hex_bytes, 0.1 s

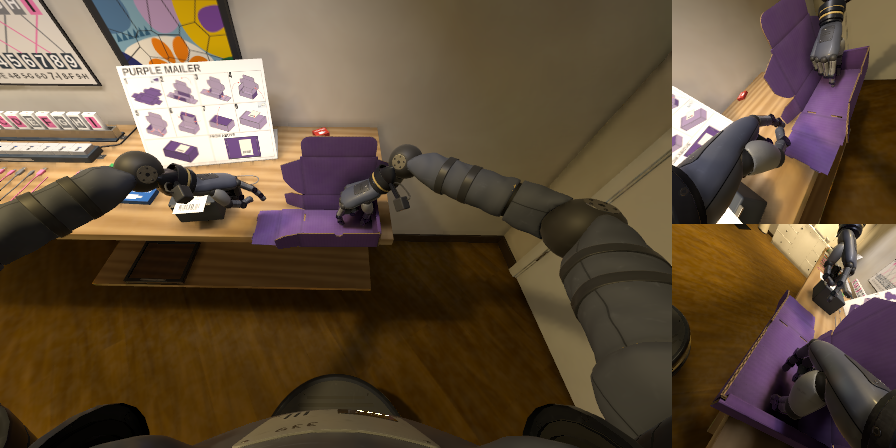R 48 543 431, 0 100 1, -100 0 1, 24, tips 14 21 125, 14 77 126, 7 44 74, -10 41 66, -22 39 60. L -241 480 415, 18 98 -5, -63 8 -77, 0, tips 32 -78 94, 29 -110 121, 5 -40 64, -10 -38 59, -22 -37 54. Base. Head 0 52. Camera 1361, 0 79 62, 100 0 0

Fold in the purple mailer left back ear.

800800800800800800C0E8008008007FF7ED7FD8008008008008008008008008007FD7FD803800800800FFF800800800800800800800800800800800800800800800800800800800800
